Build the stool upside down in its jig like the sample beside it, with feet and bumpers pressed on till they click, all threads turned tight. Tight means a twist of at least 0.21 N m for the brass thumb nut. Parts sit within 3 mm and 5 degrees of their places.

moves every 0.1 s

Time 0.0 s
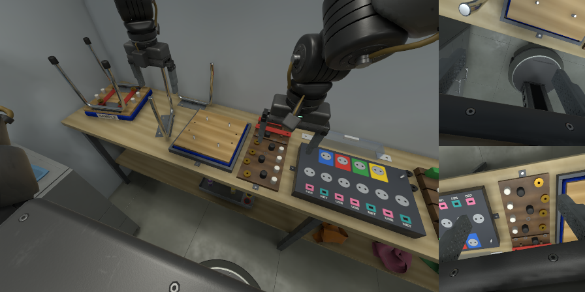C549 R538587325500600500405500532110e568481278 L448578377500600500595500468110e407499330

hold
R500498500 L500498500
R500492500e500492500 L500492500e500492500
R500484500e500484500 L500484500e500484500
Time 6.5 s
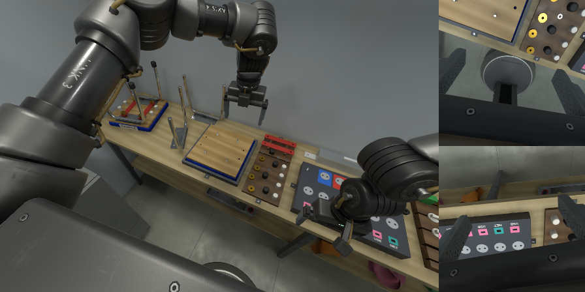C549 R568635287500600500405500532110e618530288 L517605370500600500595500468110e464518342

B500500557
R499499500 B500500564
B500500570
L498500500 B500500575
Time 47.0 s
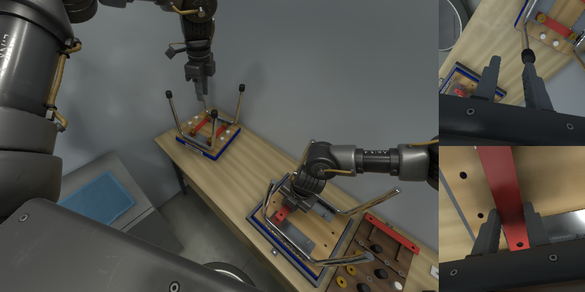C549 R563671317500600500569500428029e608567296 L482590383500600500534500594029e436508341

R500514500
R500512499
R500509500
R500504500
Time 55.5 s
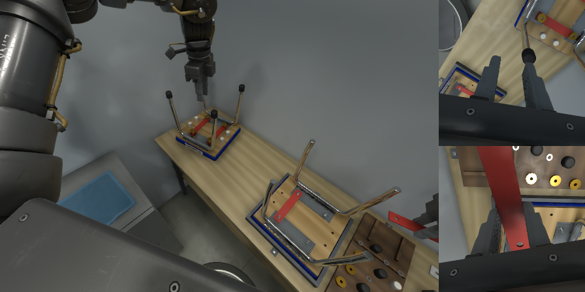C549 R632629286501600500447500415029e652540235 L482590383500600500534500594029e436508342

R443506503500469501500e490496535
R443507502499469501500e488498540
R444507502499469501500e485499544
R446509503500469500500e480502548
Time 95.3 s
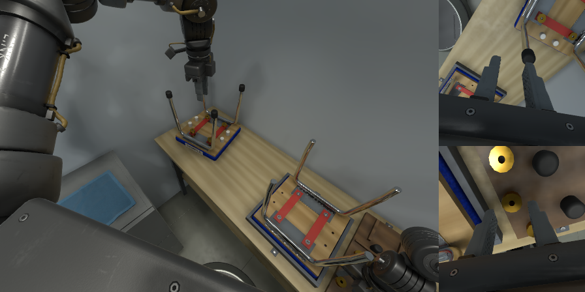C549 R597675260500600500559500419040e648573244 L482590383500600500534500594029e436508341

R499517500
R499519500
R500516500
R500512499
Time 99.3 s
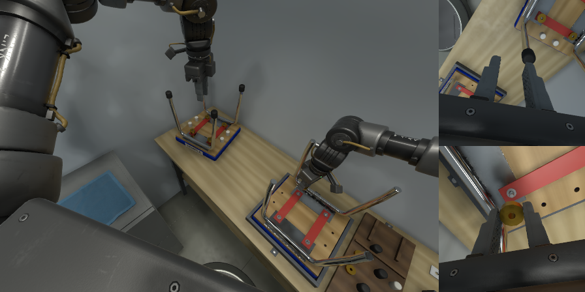C549 R580659333500600501412500452028e616565292 L482590383500600500534500594029e436508342

R500507500
R500514500
R500520499
R500521499
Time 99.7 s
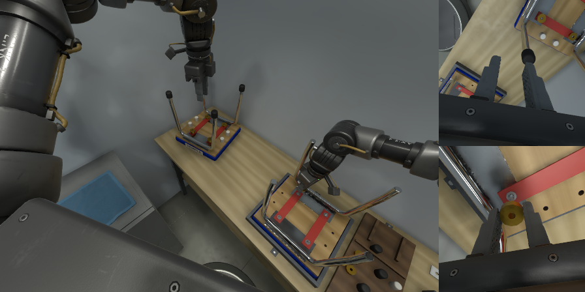C549 R580664333500600500412500452028e615569292 L482590383500600500534500594029e436508341

R500520499
R500516500
R500512500
R500509500
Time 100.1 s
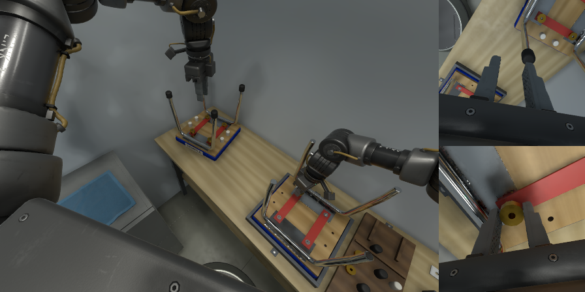C549 R580672333500600500412500452028e614573291 L482590383500600500534500594029e436508341

hold
hold
hold
R500501500499507499500e497499502
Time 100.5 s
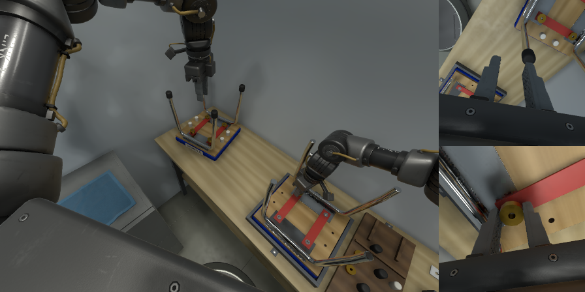C549 R580672333500600501412500452028e614574292 L482590383500600500534500594029e436508342

R500501500499516499500
R500501500501529500500
R500501499502539501500
R500501499504544501500e508510491
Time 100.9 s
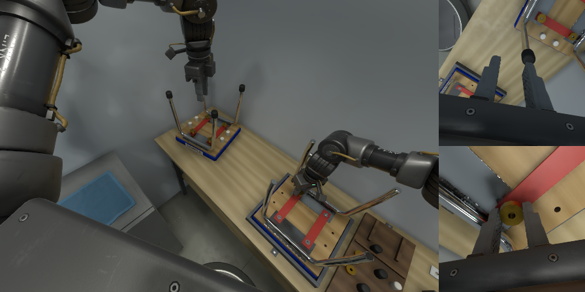C549 R580673333500600501401500487027e614576290 L482590383500600500534500594029e436508341

R500501500504543502510
R500500500503528502509
hold
R500500500
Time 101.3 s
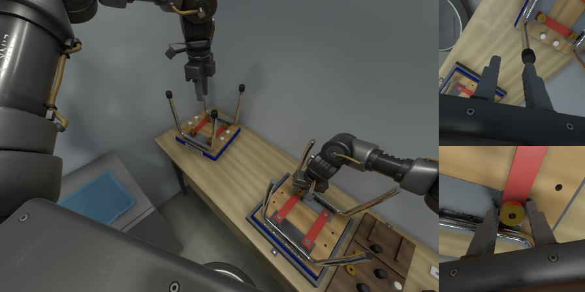C549 R580672333500600505404498528036e616579288 L482590383500600500534500594029e436508342

R500500500500496499500
R500500500500475498500
R499499500501452498500e500488504
R499500500501441497500
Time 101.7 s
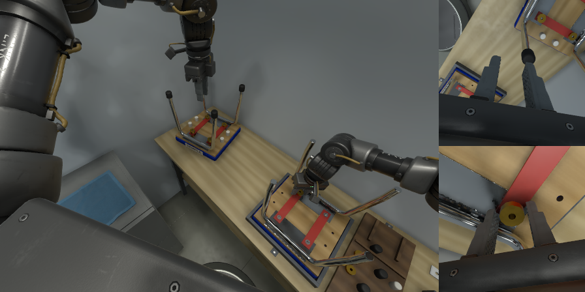C549 R580673333500600506400500494036e616577289 L482590383500600500534500594029e436508341

R500499500501439496500
R500500500501438496500e498485506
R500499500500438496500
R500499500500438496500
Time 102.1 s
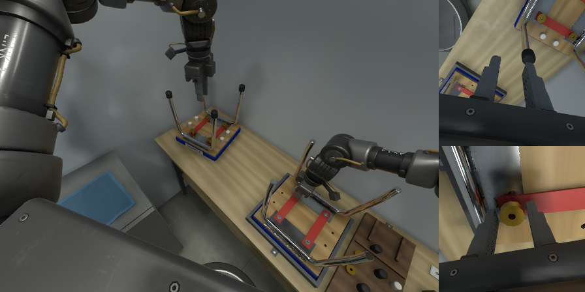C549 R580673333500600507442505419036e615571291 L482590383500600500534500594029e436508341

R500500500500438496500e496484506
R500500499501438496500
R500499500501438496500
R500499500501437496500e498492503
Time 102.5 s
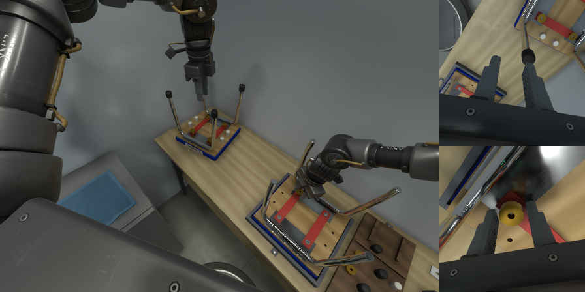C549 R580672333500600507528507404036e613564294 L482590383500600500534500594029e436508341

R500500500501438495500e500499500
R500500499501438495500e501502499
R500500500500443495487e501501499
R500500500500463497500
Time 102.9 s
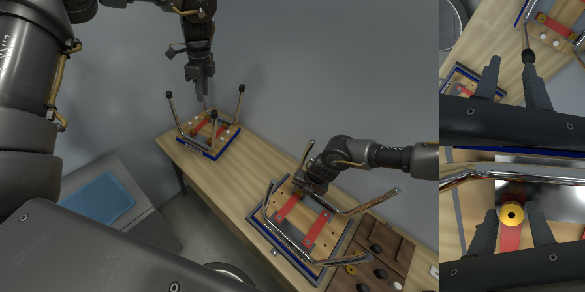C549 R580672333500600508592503460032e613564294 L482590383500600500534500594029e436508341

R500500500500485499500
hold
R500500500500504500500
R500500500500525502493
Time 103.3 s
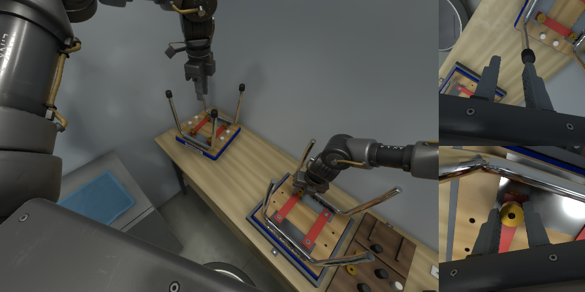C549 R580672333500600508596502471028e613564294 L482589383500600500534500594029e436507341

R500500500500548504504
R500500500501560505500e507513492
R500500500501562506500
R500500500501562506500
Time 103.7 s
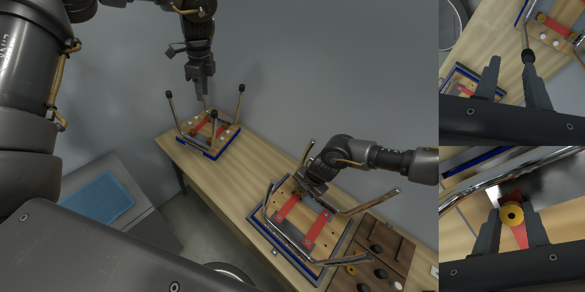C549 R580673333500600507548507412028e615570291 L482590383500600500534500594029e436508341

R500500500501562505500
R500500500501562505500
R500500500501563505504e504514492
R500500500500562505500
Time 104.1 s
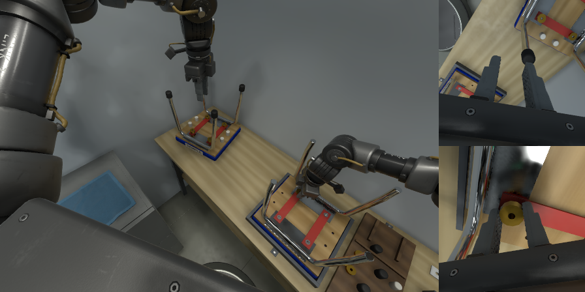C549 R580673333500600508461507408027e617577288 L482590383500600500534500594029e436508341

R500500500500561505500
R500500500501562505500e502512494
R500500500501562505500
R500500499500561505500
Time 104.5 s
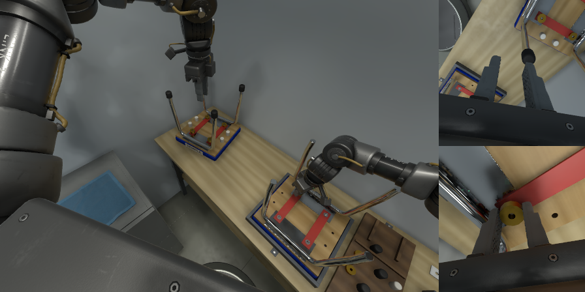C549 R580673333500600508404503473027e617582286 L482590383500600500534500594029e436508341

R500500499500558506510
R500500499500537504509
R500501499500515502500
hold
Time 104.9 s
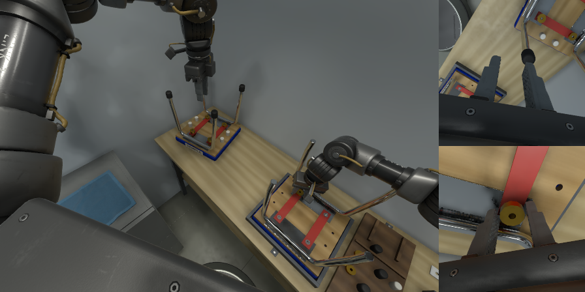C549 R580673333501600508404498528036e617586284 L482590383500600500534500594029e436508341

R500500500500496501500
R499499501500474499500e501492503
R499499501500452496500
R499500500500440495500
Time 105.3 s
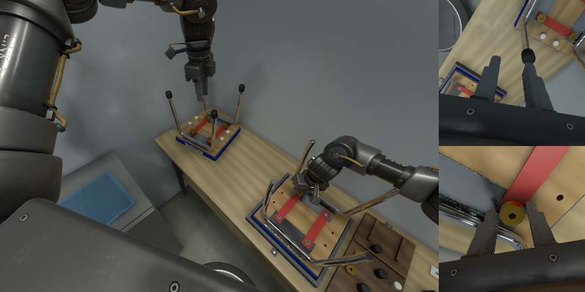C549 R580673333500600508400500493036e617583285 L482590383500600500534500594029e436508341

R500500500500439495500e501486505
R500500499500438495500
R500499500500438495500
R500499500500438495500e499485506
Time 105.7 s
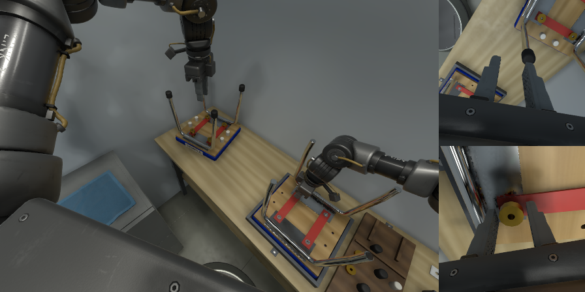C549 R580673333500600508442507419036e617578287 L482590383500600500534500594029e436508341

R500500500500437495500
R500500500500438495500
R500500500500438495500e497485506
R500499500500438495500
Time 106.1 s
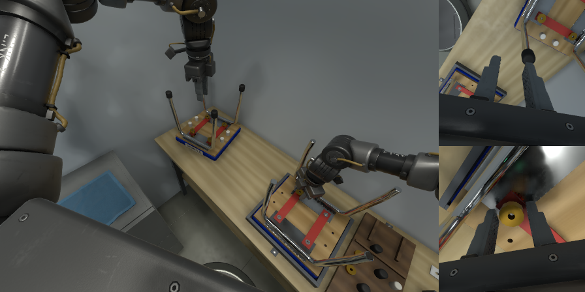C549 R580673333500600508528508404036e616572290 L482590383500600500534500594029e436508341

R500499500500438495500
R500500500500438495500e494483508
R500500499500442496487
R500499500500462497500
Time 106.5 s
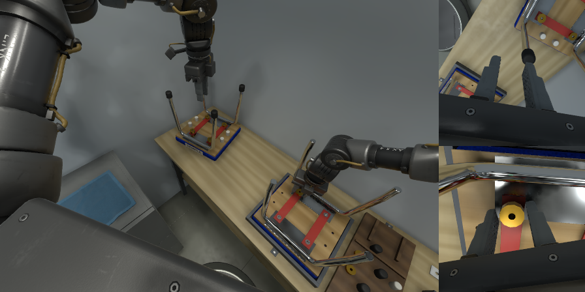C549 R580673333500600508592503460036e614565293 L482590383500600500534500594029e436508341

hold
hold
hold
hold
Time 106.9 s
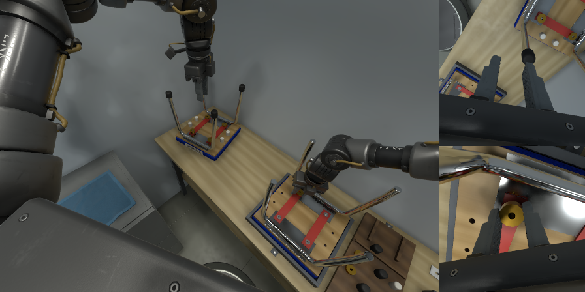C549 R580673333500600508596502472027e613564294 L482590383500600500534500594029e436508341

R500500500500504501494
R500500500500525502500
R500500500501548504500
R500500500501559506500e508513492
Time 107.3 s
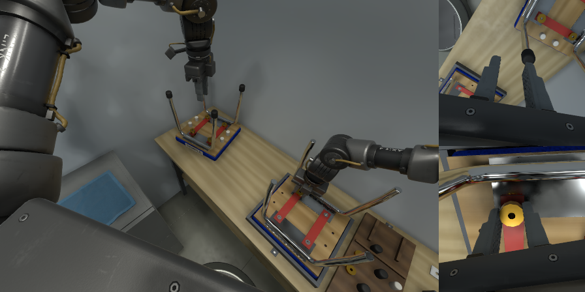C549 R580673333501600508574504433027e614567293 L482590383500600500534500594029e436508341

R500500500501562507500
R500500500501562506500
R500500500501562505500
R500500500501563505500
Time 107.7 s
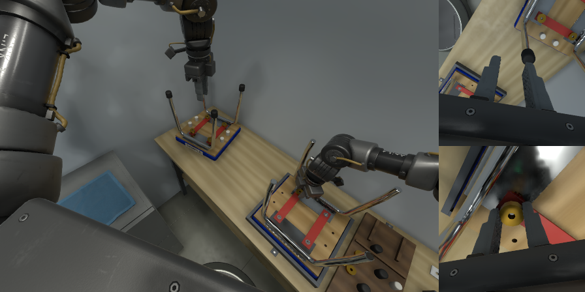C549 R580672333500600507505507400027e616573290 L482590383500600500534500594029e436507341

R500500500501562506500e505515491
R500500500501561505500
R500500500501562505500
R500500500501562505500e502512494
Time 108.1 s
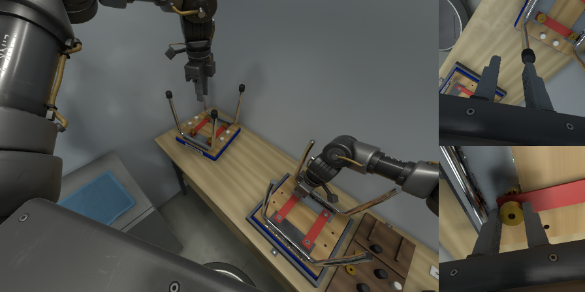C549 R580673333500600508418504443027e617580287 L482590383500600500534500594029e436508341

R500500500500562505500
R500500500500562505500
R500501500500557505510
R500501500500537504509
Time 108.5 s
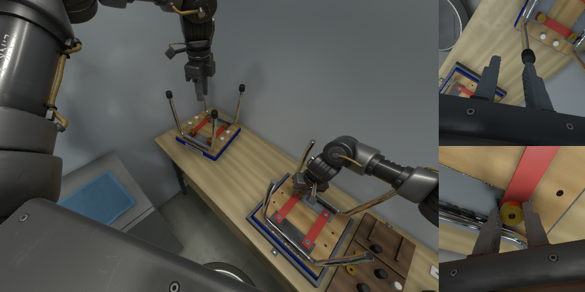C549 R580673333501600508403499523031e617585285 L482590383500600500534500594029e436508341

hold
R500500499
hold
hold
hold
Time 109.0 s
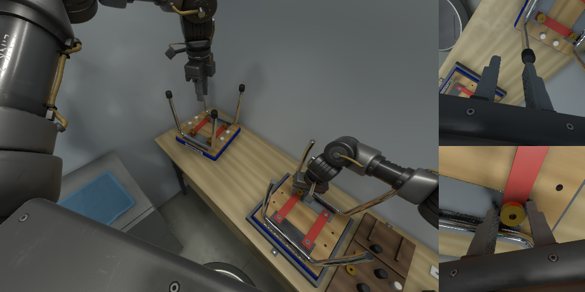C549 R580673333500600508404498528036e617586284 L482590383500600500534500594029e436508341

hold
hold
R500500500500476498500e501492503
R500500500500451496500
R499500500500439495500
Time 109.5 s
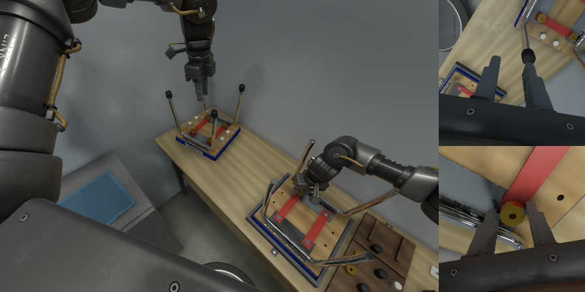C549 R580673333500600508400500494036e617583285 L482590383500600500534500594029e436508341

R499500500500438495500
R500500500500438495500e500485506
R500499500500437495500
R500499500500439495500
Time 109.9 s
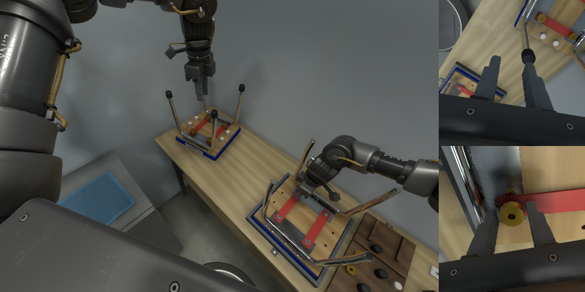C549 R580673333500600508433506426036e617578288 L482590383500600500534500594029e436508341

R500499500500438495500e498485506
R500500500500438496500
R500500500500438495500
R500500499500439495500e496484507
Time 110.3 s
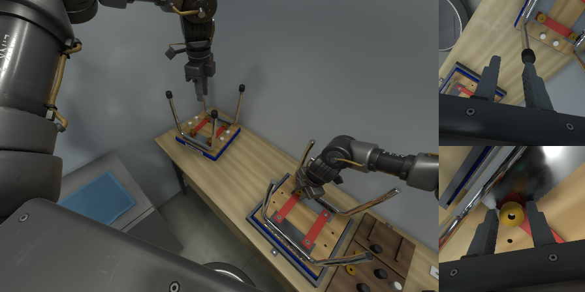C549 R580673333500600508528508404036e616572290 L482590383500600500534500594029e436508342

R500499500500439495500
R500499500500438495500
R499500500500442496487
R500500500500463497500
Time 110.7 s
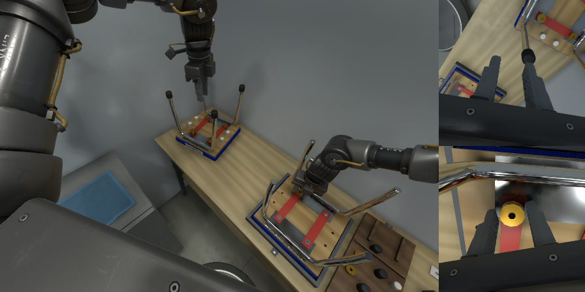C549 R580673333500600508588504452036e614566293 L482590383500600500534500594029e436508341

hold
hold
R500499500501504501500
R500500500501525502494e503503497
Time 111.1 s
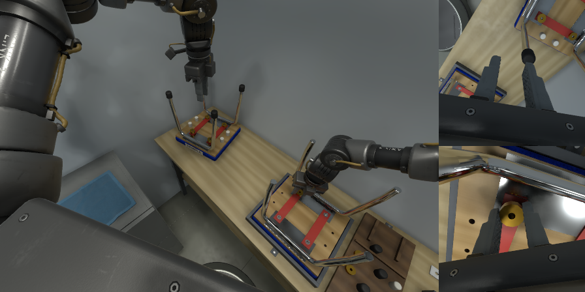C549 R580673333500600508596502471027e614566293 L482590383500600500534500594029e436508341

R500500500500548504500
R500500500500559506500
R500500500501562507500
R500500500501562507500e508514491
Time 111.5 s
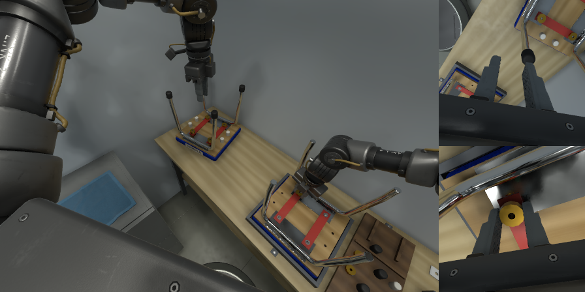C549 R580673333501600507548506412027e615571291 L482590383500600500534500594029e436508341

R500500500501562506500
R500500500501562505500
R500500500501562505500
R500500500501562505500
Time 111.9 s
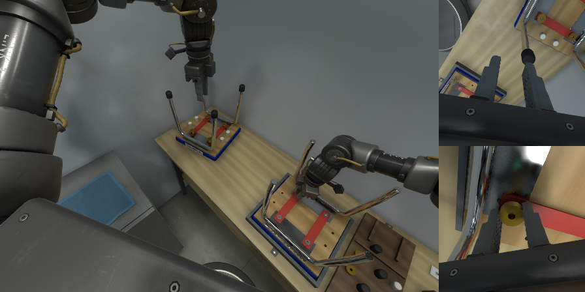C549 R580673333500600507461507408027e617577288 L482590383500600500534500594029e436508341

R500500500501562505500e502512494
R500500500501562505500
R500500500500562505500
R500500500500562506500
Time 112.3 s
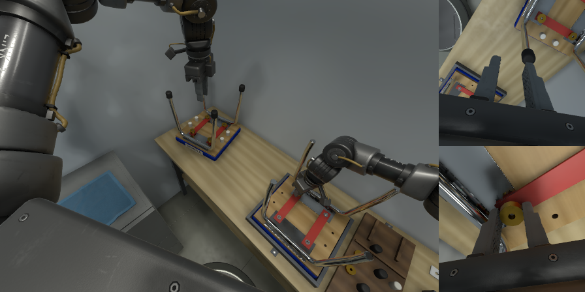C549 R580673333500600508404503473027e617583285 L482590383500600500534500594029e436508341

R500500500500557505510
R500500500500537504509e501505497
R500500500500515502500
hold
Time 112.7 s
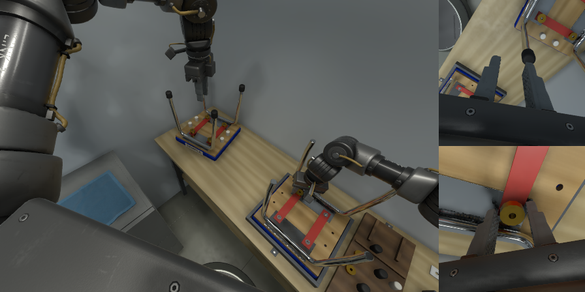C549 R580673334500600508404498528036e617585284 L482590383500600500534500594029e436508341

R499500499500495500500
R499500499500475499500
R500500500500453497500
R500500500500440495500
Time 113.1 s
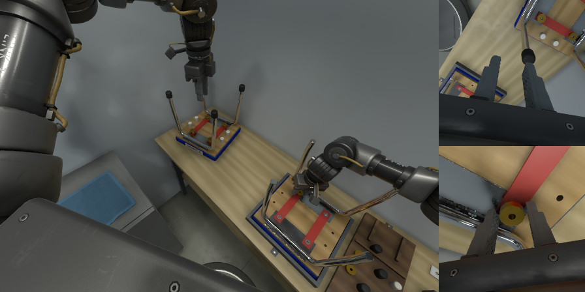C549 R580673333500600508400500495036e618584285 L482590383500600500534500594029e436508341

R500500500500437495500e500485506
R499500500500438495500
R500499500500439495500
R500500499500439495500
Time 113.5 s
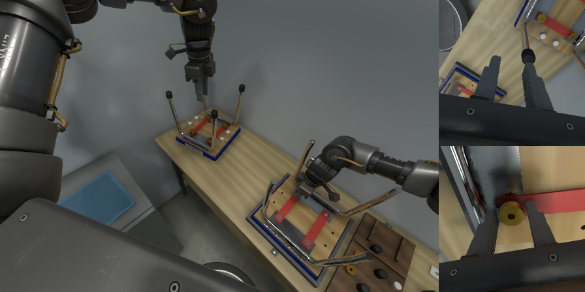C549 R580673333500600508442506418036e617579287 L482590383500600500534500594029e436508341

R500500500500438495500e498484507
R500499500500438495500
R500499500500438495500
R500500500500438495500
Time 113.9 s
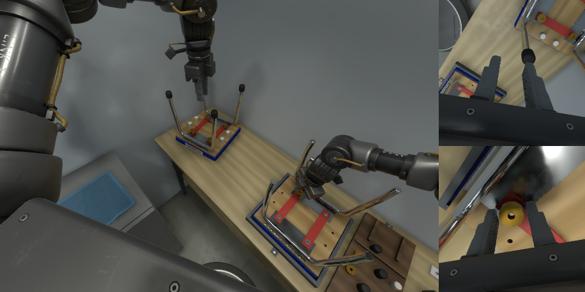C549 R580673333500600508527508404036e616572290 L482590383500600500534500594029e436508341

R500500500500438495500e495484507
R500500500500438495500
R500499500500442496487
R500499500500463497500
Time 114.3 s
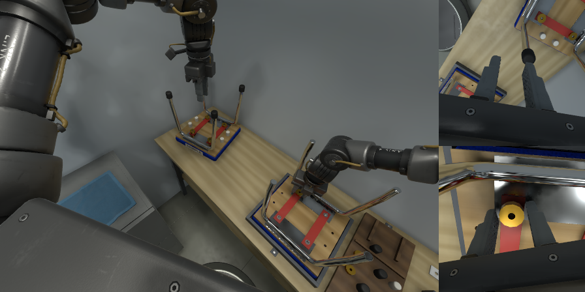C549 R580674333500600508592503460036e614567293 L482590383500600500534500594029e436508342

R500500500500485499500
hold
R500500500
hold
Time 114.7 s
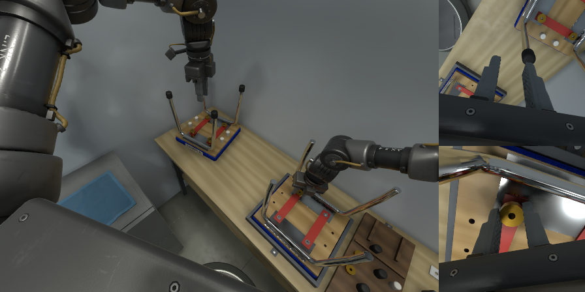C549 R580673333500600508596502473027e614566293 L482590383500600500534500594029e436508342

R500500500500505501494
R500500500500525502500e502505498
R500500500500548504500
R500500500501559506500
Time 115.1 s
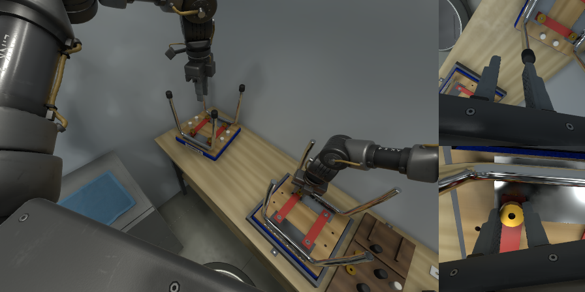C549 R580673333501600507581503442027e614568293 L482590383500600500534500594029e436508341

R500500500501562507500e508515491
R500500500501563507500
R500500500501562506500
R499500500501562505500
